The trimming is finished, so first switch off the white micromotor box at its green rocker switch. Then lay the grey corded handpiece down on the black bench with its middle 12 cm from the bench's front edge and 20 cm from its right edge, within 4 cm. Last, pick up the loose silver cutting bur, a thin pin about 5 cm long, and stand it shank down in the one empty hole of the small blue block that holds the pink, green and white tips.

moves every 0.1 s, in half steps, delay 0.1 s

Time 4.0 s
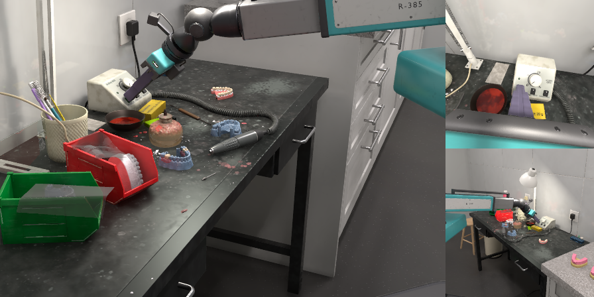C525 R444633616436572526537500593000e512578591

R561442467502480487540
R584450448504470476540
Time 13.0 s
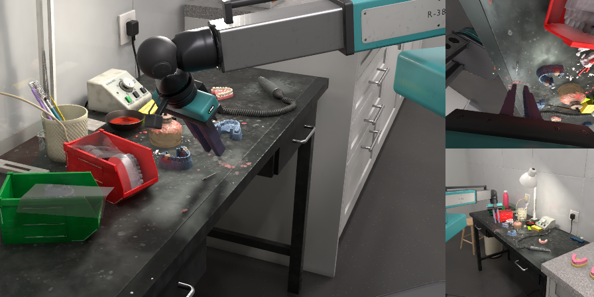C525 R498635542536581546422499563018e497575516

R492528473506498495500
R496518485
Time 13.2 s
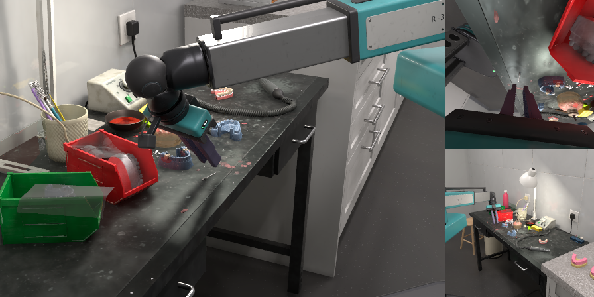C525 R497638537539578550421500561018e493579510

hold
R500502500500500500500
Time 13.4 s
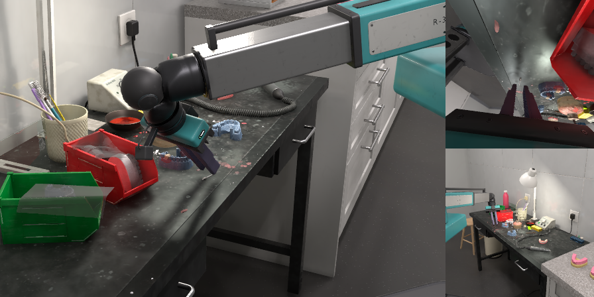C525 R496640535539577551421500561018e492582507

R500500500
hold
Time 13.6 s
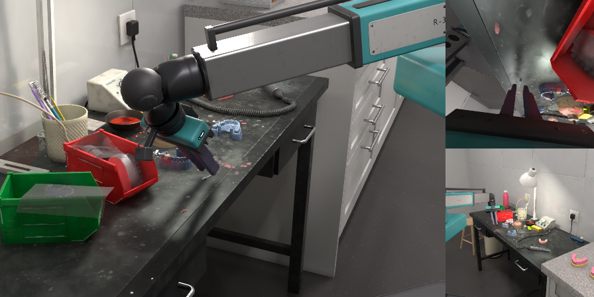C525 R496641535539577551421500561018e492582507

hold
hold
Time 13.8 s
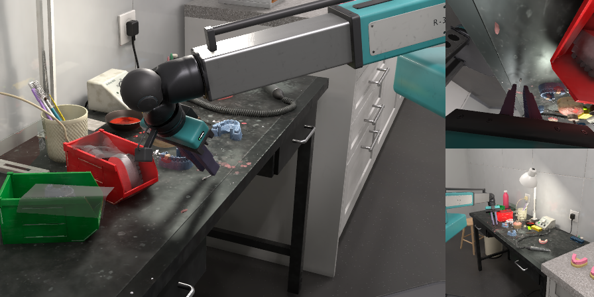C525 R496641535539576551421500561018e492582507

R500502500
R502504501
R503506499500498500500
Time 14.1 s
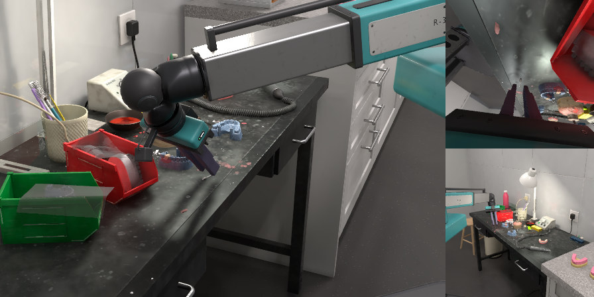C525 R496641535539577551421500561018e492582507

R502508501
R500508500
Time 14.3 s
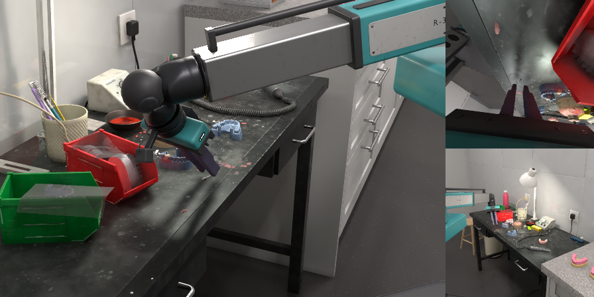C525 R496641535539577551421500561018e492583507

R500508500
R500506500
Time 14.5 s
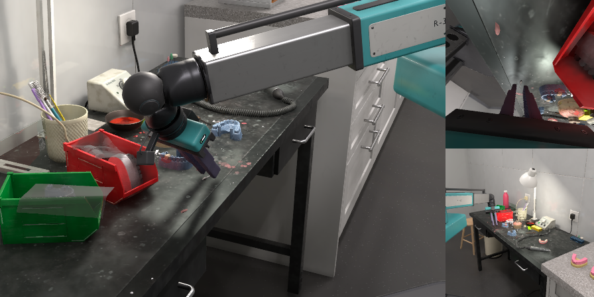C525 R496642535539576551420500560018e492584507

R500506500
R499508502
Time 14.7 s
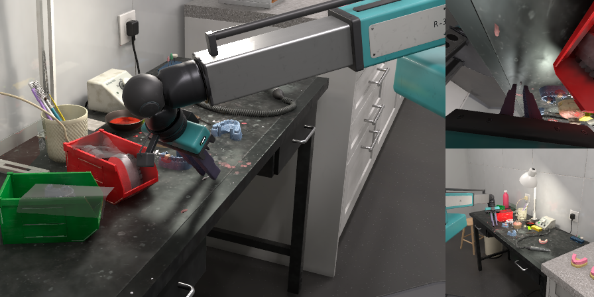C525 R496643535539576551420500560018e492585507

R500508500
R500500500
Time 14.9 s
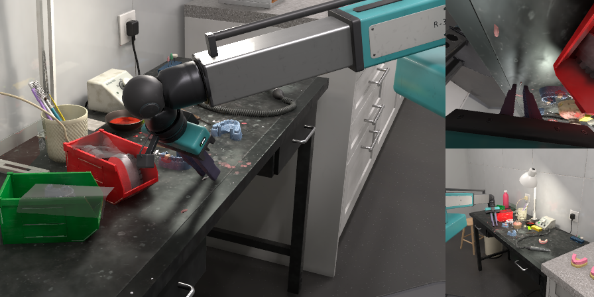C525 R496643535539576551420500560018e492585507

hold
hold
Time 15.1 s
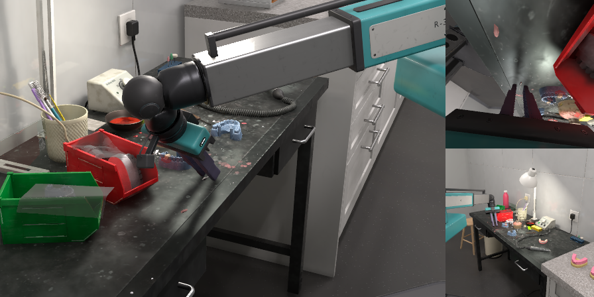C525 R496643535539576551420500560018e492585506

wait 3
R502500501500500500482
hold
hold
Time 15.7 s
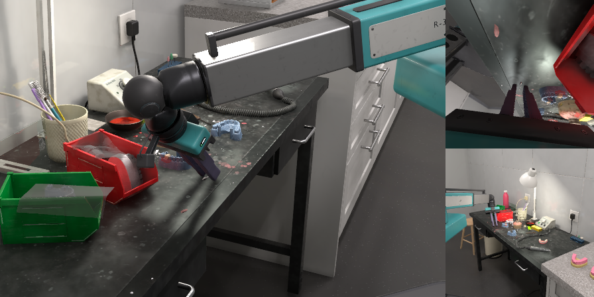C525 R496643535539577551420500560018e493585507

R499500502
hold
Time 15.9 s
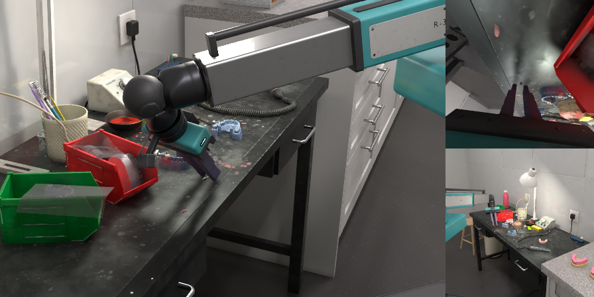C525 R497643535539576551420500560017e493585507

hold
hold
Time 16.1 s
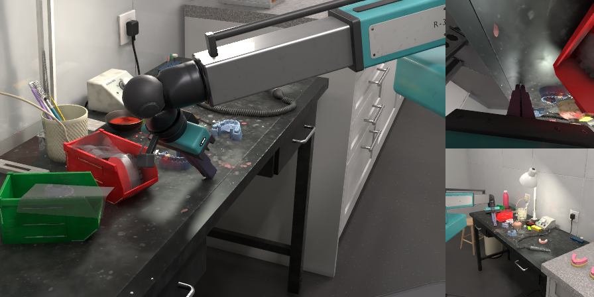C525 R496643535539576551420500560001e492585507

hold
R499474504499502502500
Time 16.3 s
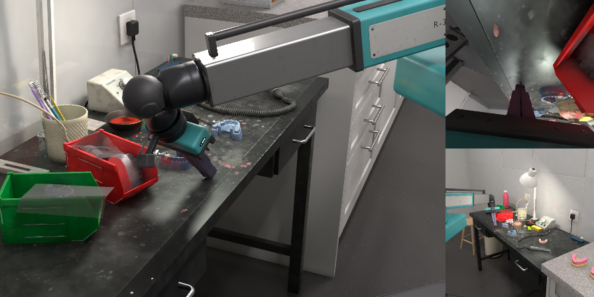C525 R496643535539576551420500560001e492585507

R498450511500506507500
R492434533498516521500
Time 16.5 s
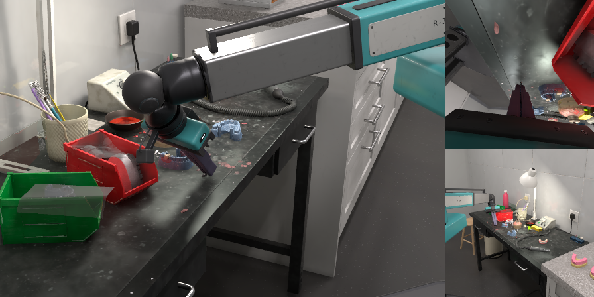C525 R496640536539577551421499561001e492583507

R487434559498528535500
R485448589497538547500
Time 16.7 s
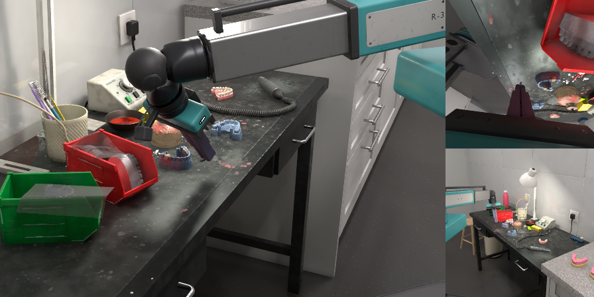C525 R495633540535581548426493567001e494576511

R483466610498544557500
R483484621498548559500
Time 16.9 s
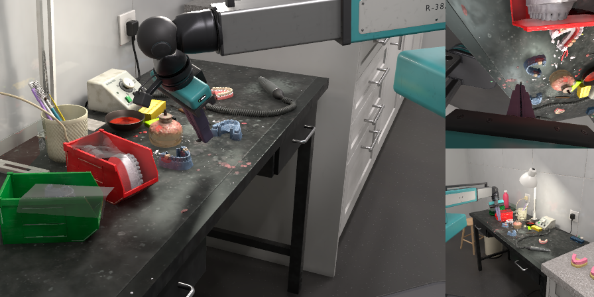C525 R494628550526587542439481577001e498567522

R482496626498548559500
R481500627498546559500
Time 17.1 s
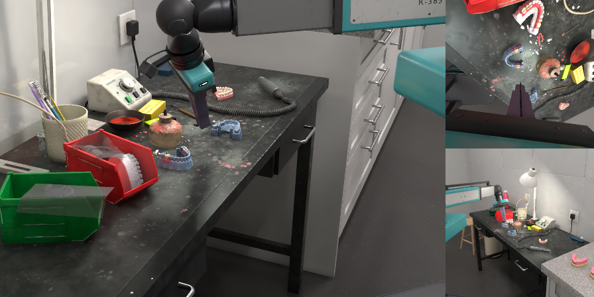C525 R492627563514592538459471587001e505562536

R481498627498544559500
R480498629498542557500
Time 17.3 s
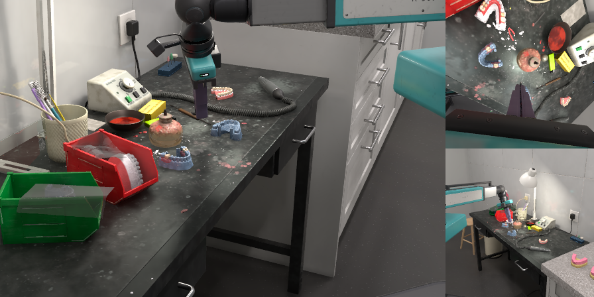C525 R490627576500594535481465592001e513560549

R479498631498540552500
R476496631501538549500
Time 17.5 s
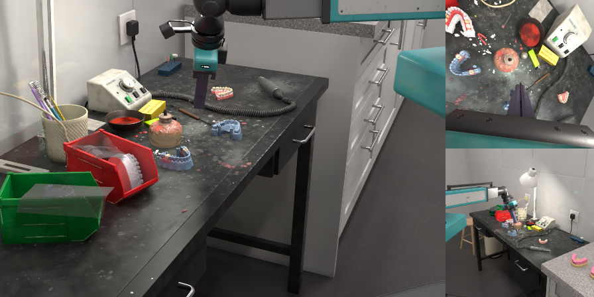C525 R488627590487593535503465594001e520560561

R474496630501536544500
R472496631499532540500
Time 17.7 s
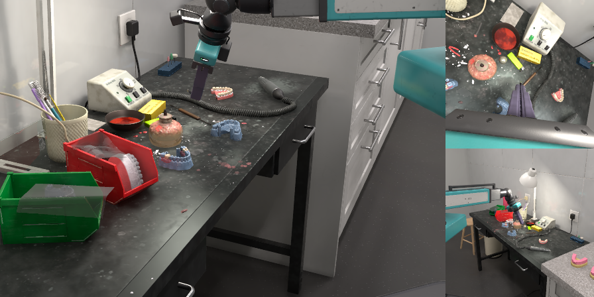C525 R486626604477590538522467592001e526561571

R469496631500528536500
R467496630502524533500
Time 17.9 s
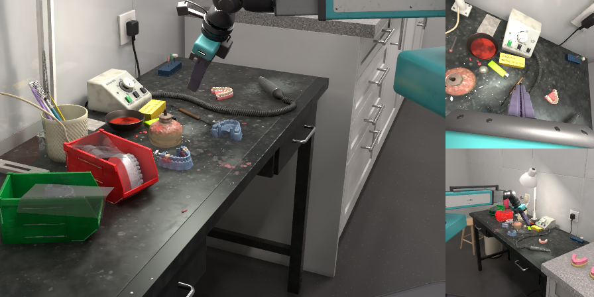C525 R483626617469586540537472589001e528562581

R467496627501522530500
R464496628499520526500
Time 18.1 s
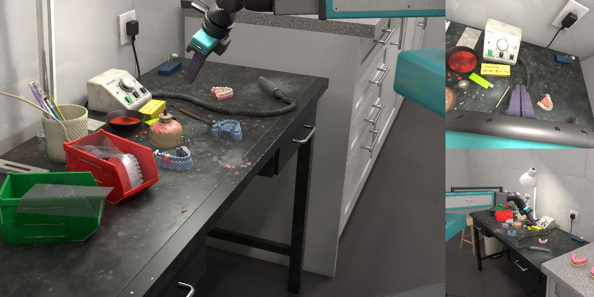C525 R479625631463582543547477585001e529564591

R461498628500516522500
R459498627502514518500
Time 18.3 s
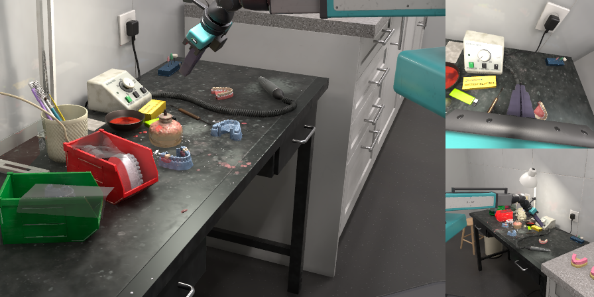C525 R476624644459579545555482582001e528566601

R461498626502514518500
R461498626500514517500
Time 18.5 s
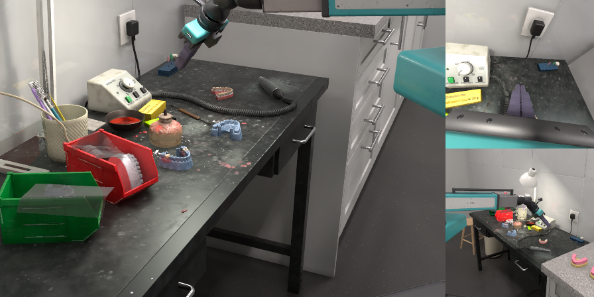C525 R472624657456576547560486579001e526567611

R461498626500514517500
R463504618500514517500
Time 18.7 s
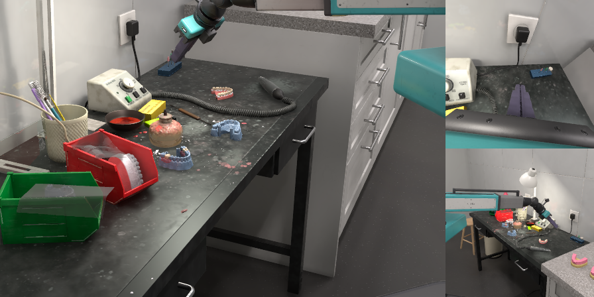C525 R468624671454573550565490575001e523569622

R467510608500512517500
R475520590500510514500
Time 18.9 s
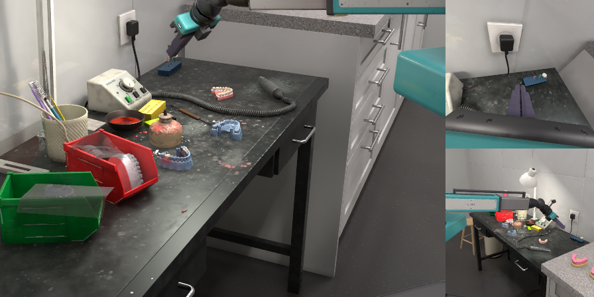C525 R464624683452571552569495572001e520571632

R483530571500508510500
R491534545500506507500
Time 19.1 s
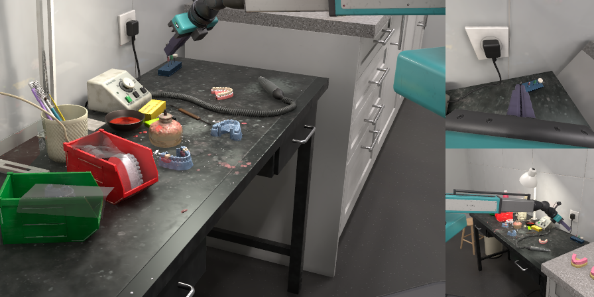C525 R462626692450568553572498570001e518574640

R493534524
R498530511502502501500
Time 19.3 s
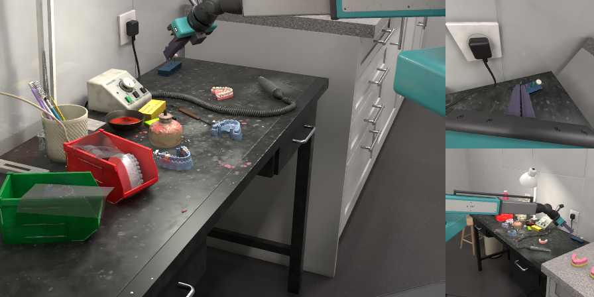C525 R461630696449567554573500568001e517578644

R501524503
R501514498
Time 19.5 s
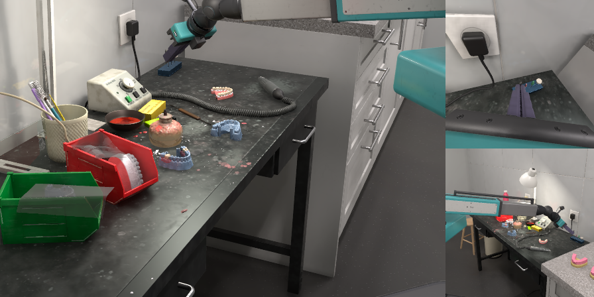C525 R461633697450567555573500568001e516581645

hold
hold
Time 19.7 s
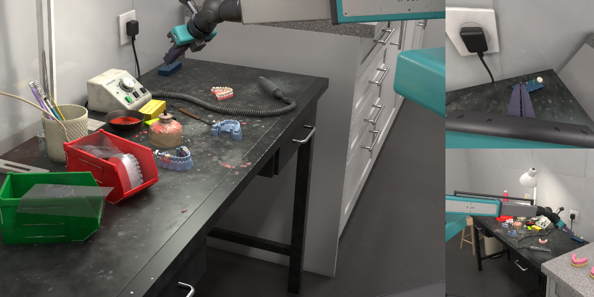C525 R461634697450567555573500568001e516583645

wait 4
R497502501
R494506501
R494508501
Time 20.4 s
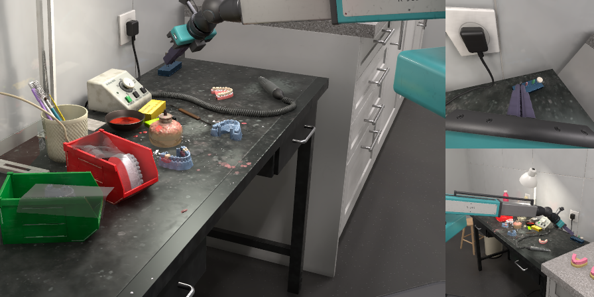C525 R461634697450567555573500568001e516583645

R497506501
R498506499
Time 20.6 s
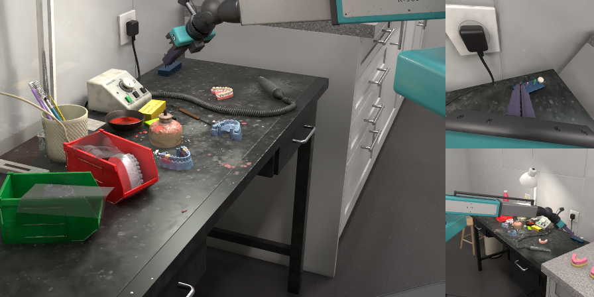C525 R460635697450567555573500568001e516584645

R500506500
R500508500
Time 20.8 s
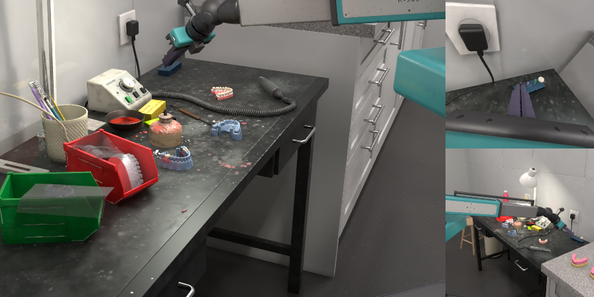C525 R460636697450567555573500568001e515584645

R500506500
R500506500
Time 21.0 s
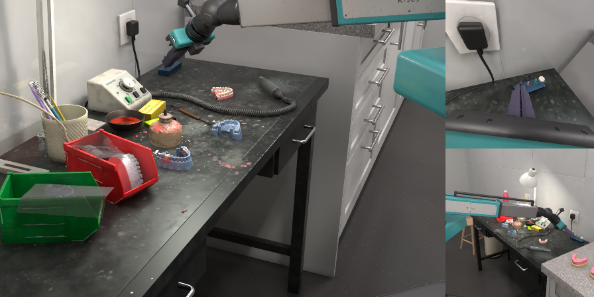C525 R460637697450567555573500568001e515585645

R500508500
hold
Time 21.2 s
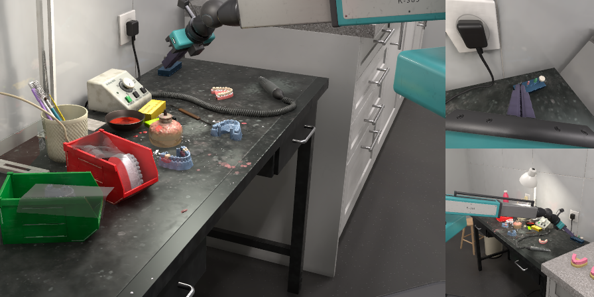C525 R460637697450567555573500568001e515585645

hold
hold
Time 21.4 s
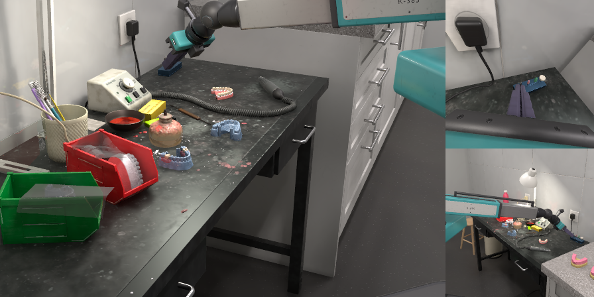C525 R460638697450567555573500568001e515586645

R500500500500500500516
hold
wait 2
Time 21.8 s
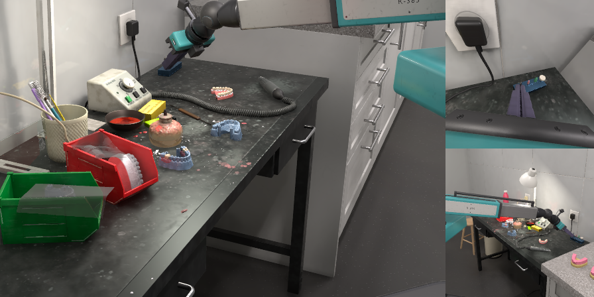C525 R460638697450567555573500568001e515586645

hold
hold
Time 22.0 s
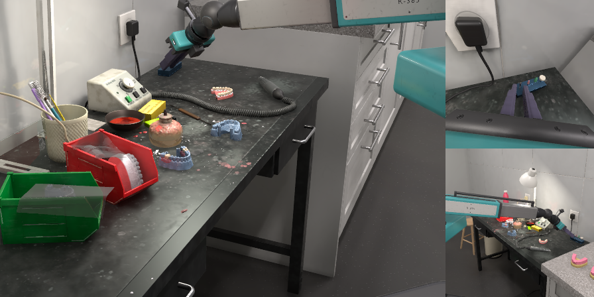C525 R460638697450567555573500568017e515586645

R505494496
R513480487
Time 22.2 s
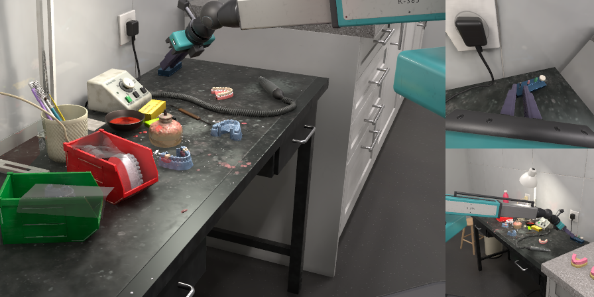C525 R460638697450567555573500568017e515586645

R519464479498500499540
R522452474498500499540
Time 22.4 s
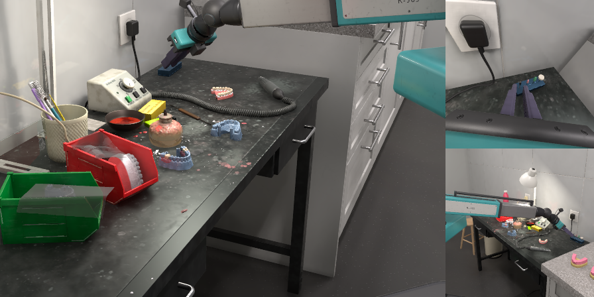C525 R462636695450567555573500568017e517585644

R525438474497500498540
R529428469495500497540
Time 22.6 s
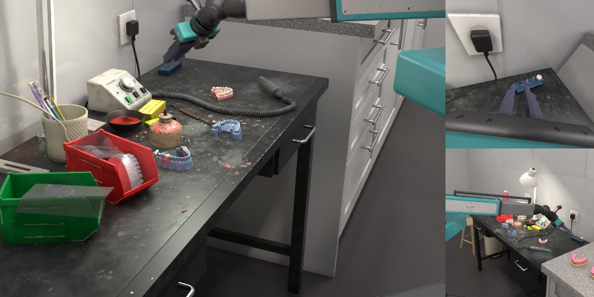C525 R464630692450568554573500568034e519580641

R527428470495500497520
R520446477495500497500
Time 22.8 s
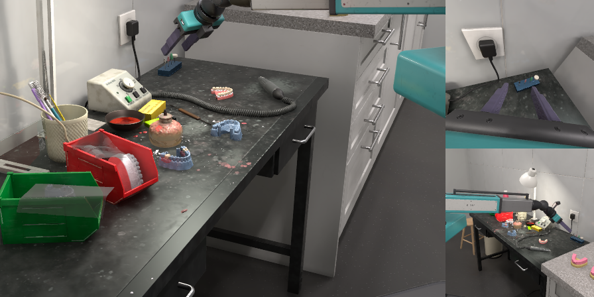C525 R467622689451569553573500568064e522572639

R512468486
hold
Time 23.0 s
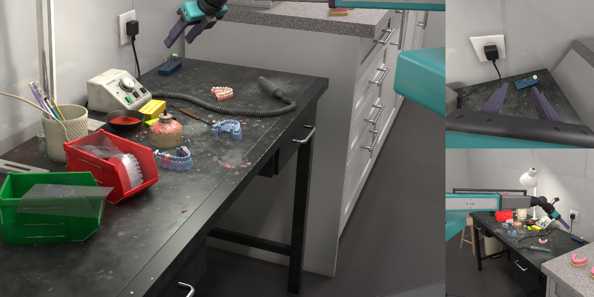C525 R469617687452570552573500568064e524566637

hold
R499500502
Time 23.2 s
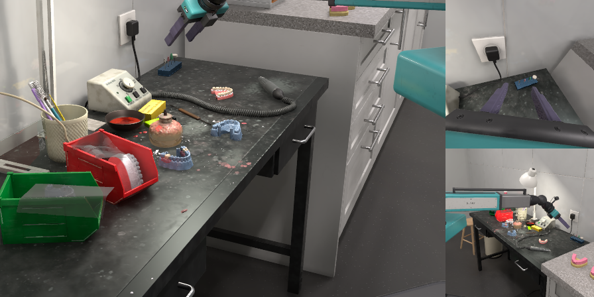C525 R470616686452571552573500568064e524564637

hold
hold
